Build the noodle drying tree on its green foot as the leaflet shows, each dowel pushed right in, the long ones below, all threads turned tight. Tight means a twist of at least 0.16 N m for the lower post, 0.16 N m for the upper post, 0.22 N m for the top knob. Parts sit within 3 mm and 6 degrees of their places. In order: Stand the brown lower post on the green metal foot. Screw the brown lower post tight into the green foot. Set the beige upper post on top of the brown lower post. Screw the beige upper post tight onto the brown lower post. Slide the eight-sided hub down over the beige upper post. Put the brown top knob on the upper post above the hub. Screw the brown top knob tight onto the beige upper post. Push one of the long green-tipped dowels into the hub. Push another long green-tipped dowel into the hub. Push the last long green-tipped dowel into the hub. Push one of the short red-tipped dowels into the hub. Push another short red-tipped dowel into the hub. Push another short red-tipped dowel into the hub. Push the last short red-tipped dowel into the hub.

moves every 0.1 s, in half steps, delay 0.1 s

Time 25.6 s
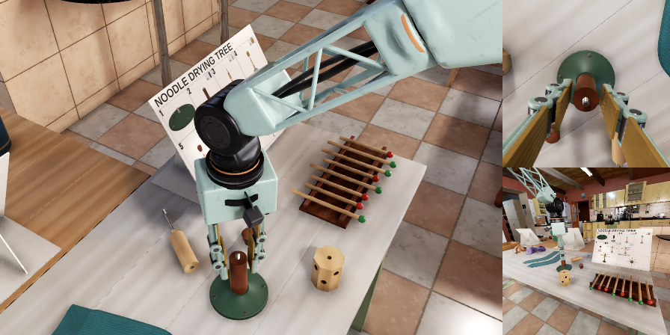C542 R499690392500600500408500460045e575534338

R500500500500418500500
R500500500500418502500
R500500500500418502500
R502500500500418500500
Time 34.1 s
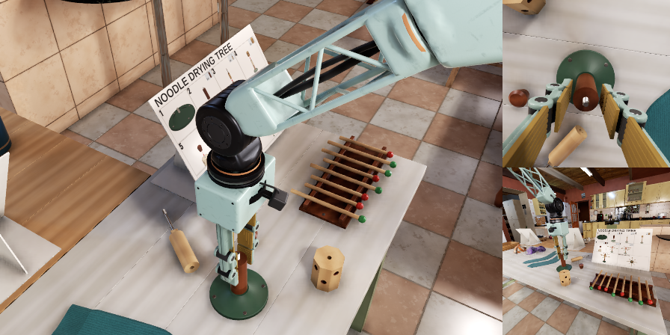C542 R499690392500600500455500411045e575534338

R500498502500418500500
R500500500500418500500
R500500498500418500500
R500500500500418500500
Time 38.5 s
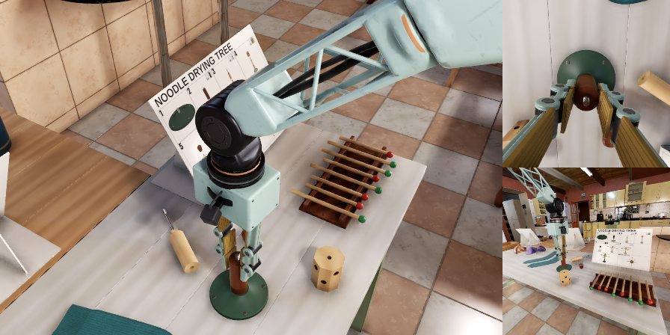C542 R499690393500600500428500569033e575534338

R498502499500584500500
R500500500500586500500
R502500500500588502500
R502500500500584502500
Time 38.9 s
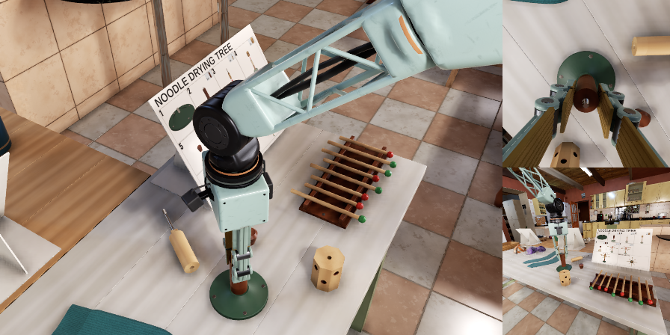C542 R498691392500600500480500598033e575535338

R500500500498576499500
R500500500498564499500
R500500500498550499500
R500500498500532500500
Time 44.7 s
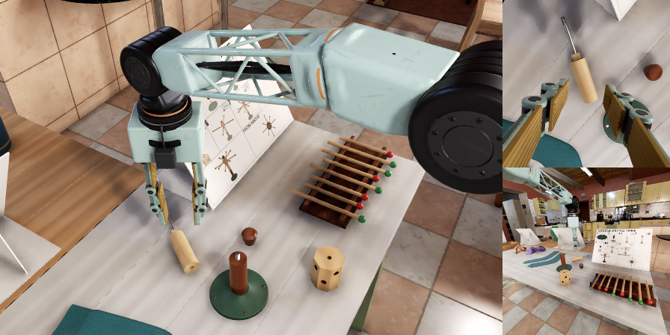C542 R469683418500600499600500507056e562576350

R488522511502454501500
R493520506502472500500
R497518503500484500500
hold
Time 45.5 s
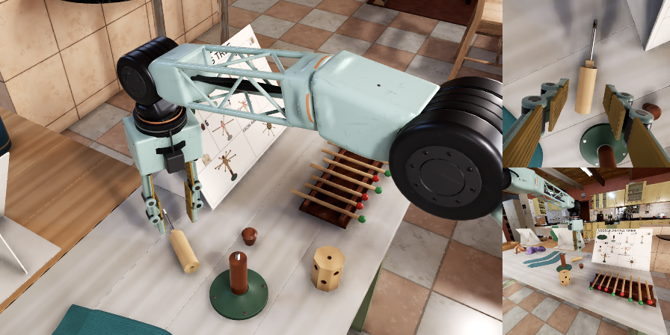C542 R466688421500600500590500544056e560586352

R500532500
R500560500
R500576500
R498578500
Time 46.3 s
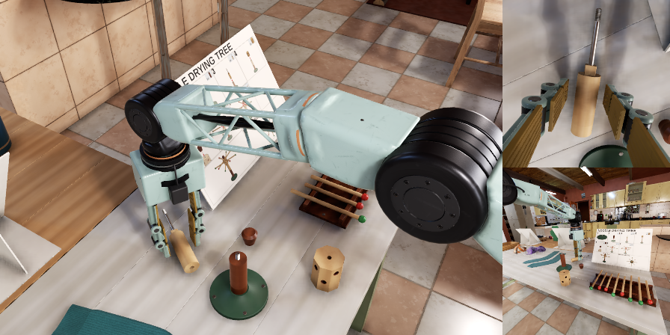C542 R466709421500600500590500544056e559597353

R500504500
hold
R500500500500500500463
hold
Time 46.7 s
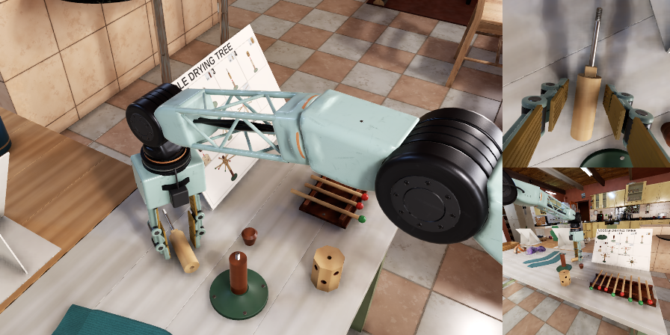C542 R466709421500600500590500544056e559597353

hold
hold
hold
hold
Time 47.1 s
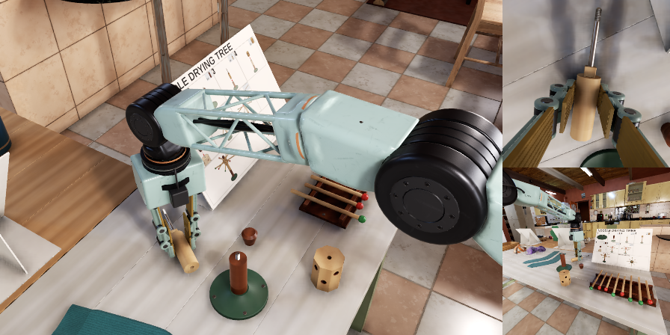C542 R466710421500600500590500544033e559597353

hold
hold
R502490500502502501500
R501478498505502503500
R505462495509506504500
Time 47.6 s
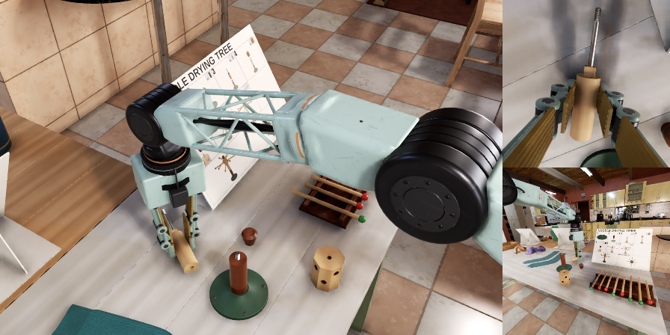C542 R467709421500600501590500543032e559592352

R508456492514510507500
R513454487520514508500
R516454482527516508500
R518454479528518508500
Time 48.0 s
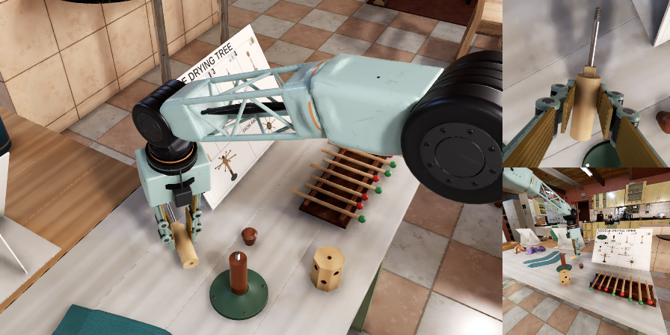C542 R468702420495599510593501537032e561573348

R520456479530520507500
R520460481530520505500
R518466479530520503500
R518466481531522501500
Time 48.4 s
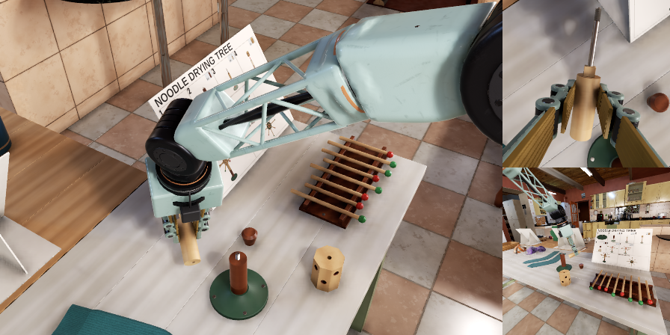C542 R472693416490594532597502525032e564549336

R516464480531522501500
R516464482533522499500
R516464482534522498500
R520462479538524497500
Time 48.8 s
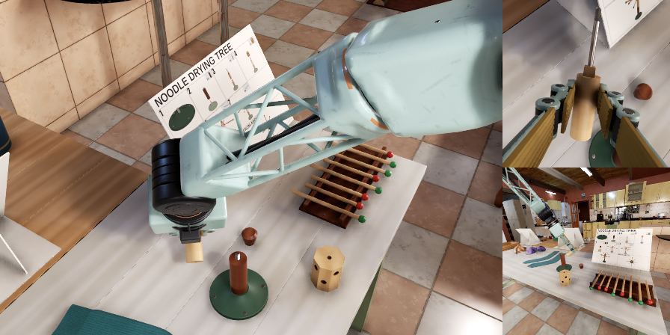C542 R476686411493585551599501511032e563540324

R521458477543526498500
R525454474548530495500
R528454471552534492500
R531456466553534490500
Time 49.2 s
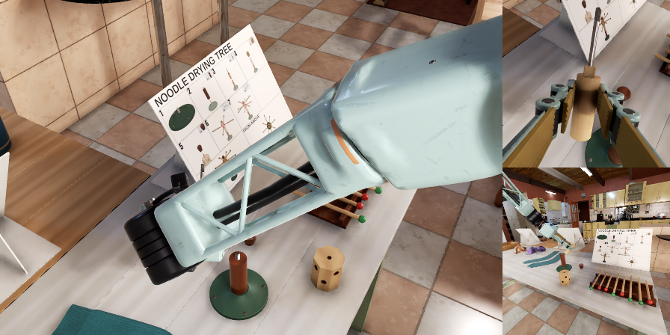C542 R481678406503569572600501494032e558539312

R535456463554534485500
R537458463554536484500
R536462461553536482500
R536466461551534480500
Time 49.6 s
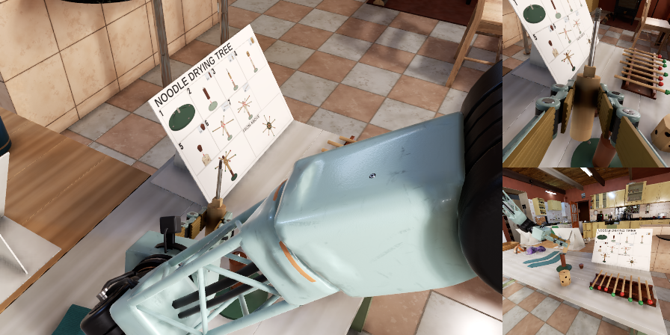C542 R489669399525541588596501472032e547551301

R535472463548530479500
R528482469541526480500
R519494477531520483500
R511502487520514489500
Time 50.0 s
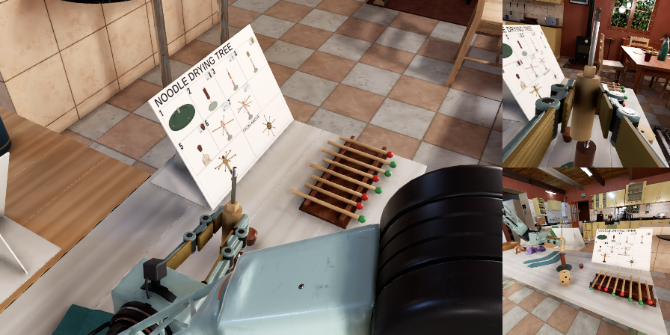C542 R496663392546511588589500454032e538570296

R507508494513506493500
hold
hold
hold
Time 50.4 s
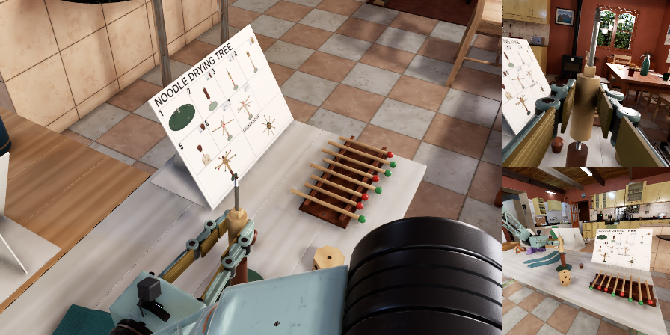C542 R497664390551500586586500449032e535581297

R500500500
R500504500
R500506498
R500510498
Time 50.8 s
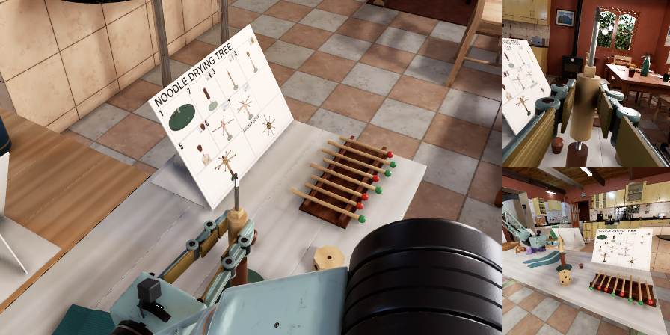C542 R497664390551500586586500449032e535581297

R500510500
R500512500
R500512500
R500512500
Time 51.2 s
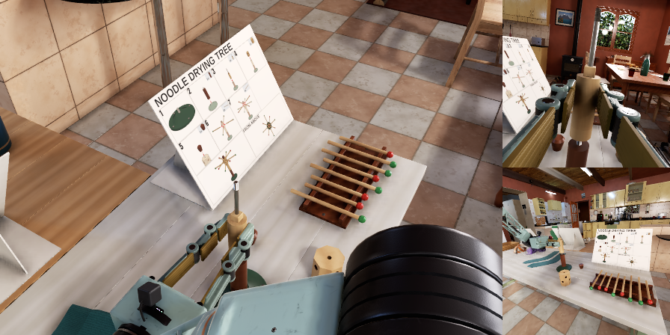C542 R497667390551500586586500449032e535584297

R500510500
R500510500
R500510500
R500510500
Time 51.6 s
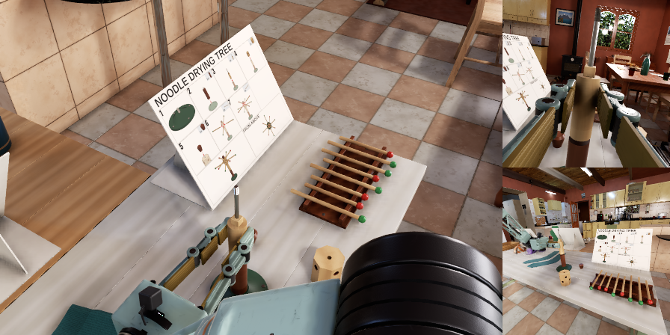C542 R497669390551500586586500449032e534585297

hold
R500500500
hold
hold
hold
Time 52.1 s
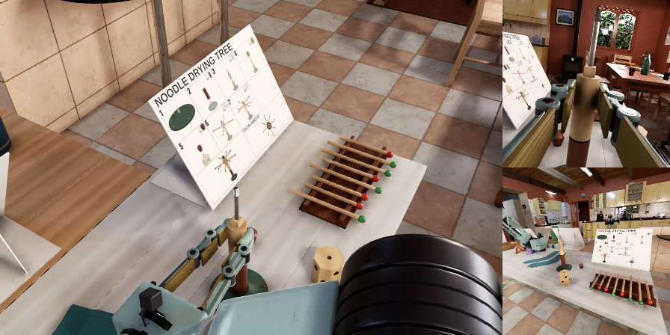C542 R497670390551500586586500449032e534586297

hold
hold
R500500500500500500520
hold
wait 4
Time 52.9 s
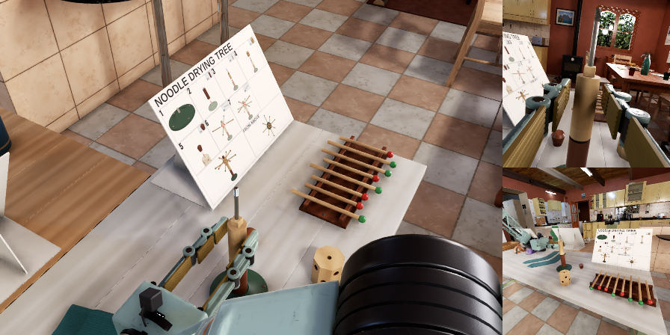C542 R497670390551500586586500449052e534586297

R500500500499500502500
R500500500495500503500
R502498500487500507500
R500498502478500513500
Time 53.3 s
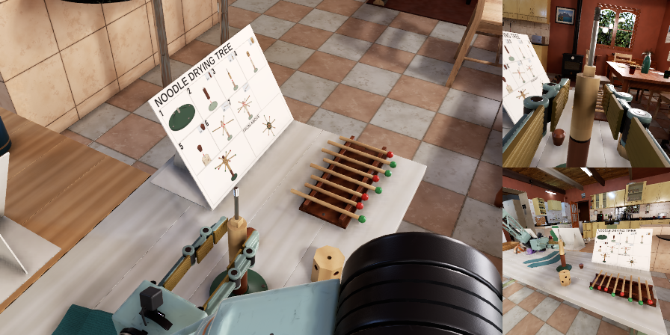C542 R497670390551502586586500449052e535584297

R503496503468502520500
R503496505458502524500
R503494505453500527500
R501494504449500530500
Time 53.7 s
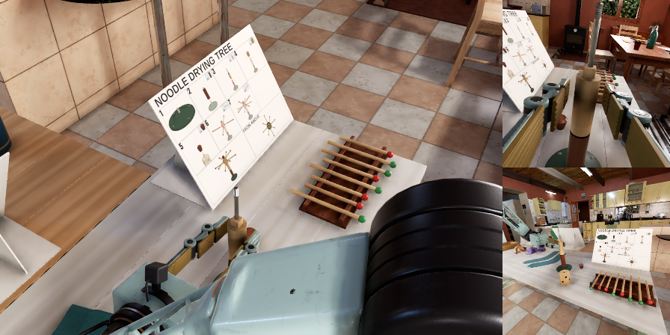C542 R498669391549528582586500449052e542563299

R500494502448502533500
R502494501448502533500
R503494503448500531500
R503494503448500531500
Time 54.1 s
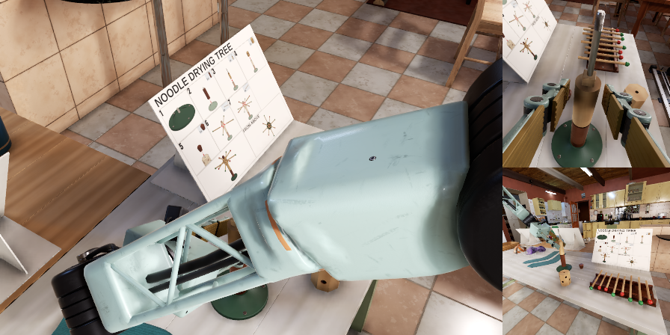C542 R498668391542558570586500448052e551546303

R501494504448500533500
R503494503448500533500
R501494504448500531500
R501494504448500531500
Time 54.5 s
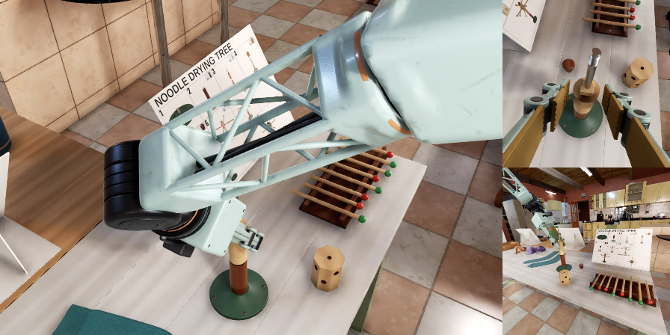C542 R498668391527585546586500449052e565529313

R501494504448502531500
R503494505453502529500
R501496506460500524500
R500498502469500517500
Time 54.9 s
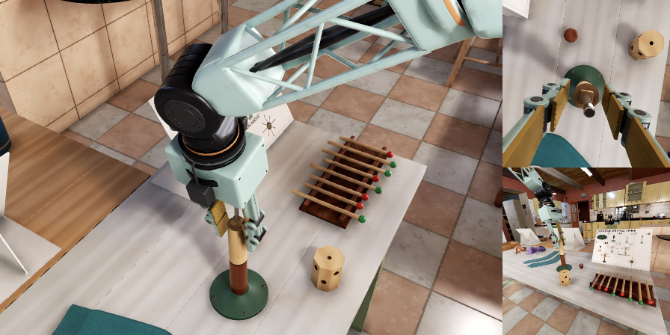C542 R499666392509598515585500448052e577522326

R500500502480500513500
R502502500489500507500
R502500500
hold
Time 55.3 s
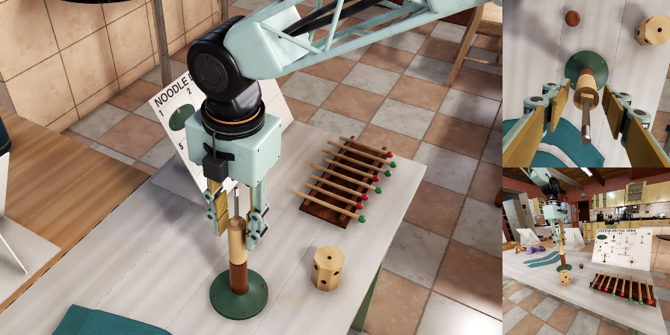C542 R499666392500600501586501448052e582522333

hold
R500500500500500500467
R500502500
hold
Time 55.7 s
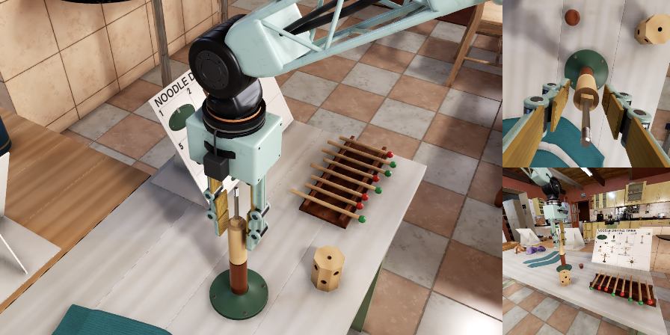C542 R499666393500600500586500448052e582522333

hold
hold
hold
R500500500500508500500
